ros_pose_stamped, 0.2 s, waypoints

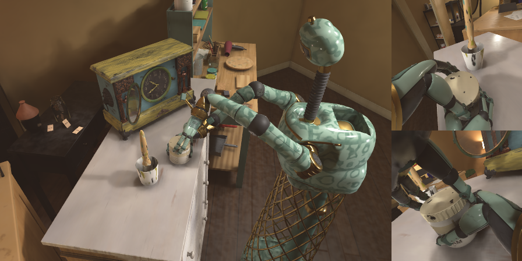R 530 171 28, 9 94 -34, 100 -9 1, 70, tips 14 -4 105, 17 79 107, 3 79 106. L 529 165 75, 50 6 -87, 8 -100 -3, 73, tips 3 3 104, 24 -81 105, 6 -83 106. Camera 351 907 760, 12 -76 -64, -99 -15 0
right_pose: {position: {x: 0.5303, y: 0.1707, z: 0.0285}, orientation: {x: -0.601, y: -0.553, z: -0.428, w: 0.386}}
right_gripper: {position: 0.0699}
right_thumb: {thumb_x: 0.0139, thumb_y: -0.0037, thumb_z: 0.1048}
right_index: {index_x: 0.0171, index_y: 0.0788, index_z: 0.1067}
right_middle: {middle_x: 0.0033, middle_y: 0.0787, middle_z: 0.1063}
left_pose: {position: {x: 0.5291, y: 0.1646, z: 0.0746}, orientation: {x: -0.965, y: -0.034, z: -0.258, w: 0.024}}
left_gripper: {position: 0.0731}
left_thumb: {thumb_x: 0.0030, thumb_y: 0.0033, thumb_z: 0.1039}
left_index: {index_x: 0.0243, index_y: -0.0813, index_z: 0.1048}
left_middle: {middle_x: 0.0061, middle_y: -0.0835, middle_z: 0.1057}

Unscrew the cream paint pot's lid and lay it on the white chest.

right_pose: {position: {x: 0.5310, y: 0.1719, z: 0.0271}, orientation: {x: -0.605, y: -0.552, z: -0.424, w: 0.387}}
right_gripper: {position: 0.0543}
right_thumb: {thumb_x: 0.0174, thumb_y: 0.0444, thumb_z: 0.1008}
right_index: {index_x: 0.0167, index_y: 0.0499, index_z: 0.1066}
right_middle: {middle_x: 0.0031, middle_y: 0.0630, middle_z: 0.1043}
left_pose: {position: {x: 0.5285, y: 0.1627, z: 0.0745}, orientation: {x: -0.966, y: -0.028, z: -0.257, w: 0.022}}
left_gripper: {position: 0.0753}
left_thumb: {thumb_x: 0.0030, thumb_y: 0.0053, thumb_z: 0.1034}
left_index: {index_x: 0.0243, index_y: -0.0829, index_z: 0.1048}
left_middle: {middle_x: 0.0061, middle_y: -0.0851, middle_z: 0.1057}
